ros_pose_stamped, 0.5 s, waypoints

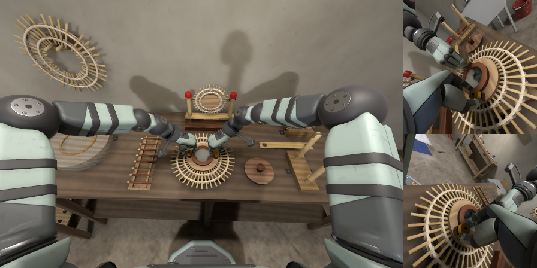R 498 -61 81, 0 0 -100, -27 96 0, 10, tips 11 23 104, 14 54 104, 6 37 56, -8 34 50. L 501 52 80, -1 0 -100, -22 98 1, 9, tips 13 -24 104, 13 -55 105, 6 -37 57, -9 -34 51. Base. Head 0 50. Camera 133 1 647, 63 0 -77, 0 -100 0
right_pose: {position: {x: 0.4977, y: -0.0606, z: 0.0812}, orientation: {x: 0.135, y: -0.991, z: 0.002, w: 0.001}}
right_gripper: {position: 0.0097}
right_thumb: {thumb_x: 0.0112, thumb_y: 0.0231, thumb_z: 0.1044}
right_index: {index_x: 0.0138, index_y: 0.0537, index_z: 0.1044}
right_middle: {middle_x: 0.0058, middle_y: 0.0371, middle_z: 0.0561}
right_ring: {ring_x: -0.0082, ring_y: 0.0336, ring_z: 0.0501}
left_pose: {position: {x: 0.5014, y: 0.0522, z: 0.0796}, orientation: {x: 0.109, y: -0.994, z: -0.003, w: 0.003}}
left_gripper: {position: 0.0091}
left_thumb: {thumb_x: 0.0131, thumb_y: -0.0240, thumb_z: 0.1045}
left_index: {index_x: 0.0130, index_y: -0.0549, index_z: 0.1050}
left_middle: {middle_x: 0.0057, middle_y: -0.0366, middle_z: 0.0567}
left_ring: {ring_x: -0.0087, ring_y: -0.0336, ring_z: 0.0507}
base: {forward: 0.0000, left: 0.0000, turn_left: 0.000}
head: {pan: -0.001, tilt: 0.879}

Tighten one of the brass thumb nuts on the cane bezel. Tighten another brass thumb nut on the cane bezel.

right_pose: {position: {x: 0.4985, y: -0.0608, z: 0.0811}, orientation: {x: -0.373, y: -0.928, z: 0.003, w: -0.001}}
right_gripper: {position: 0.0000}
right_thumb: {thumb_x: 0.0151, thumb_y: 0.0371, thumb_z: 0.1004}
right_index: {index_x: 0.0148, index_y: 0.0445, index_z: 0.1015}
right_middle: {middle_x: 0.0058, middle_y: 0.0371, middle_z: 0.0538}
right_ring: {ring_x: -0.0082, ring_y: 0.0341, ring_z: 0.0484}
left_pose: {position: {x: 0.4984, y: 0.0500, z: 0.0781}, orientation: {x: -0.375, y: -0.927, z: 0.002, w: 0.004}}
left_gripper: {position: 0.0000}
left_thumb: {thumb_x: 0.0132, thumb_y: -0.0354, thumb_z: 0.1014}
left_index: {index_x: 0.0139, index_y: -0.0448, index_z: 0.1019}
left_middle: {middle_x: 0.0057, middle_y: -0.0371, middle_z: 0.0536}
left_ring: {ring_x: -0.0088, ring_y: -0.0350, ring_z: 0.0476}
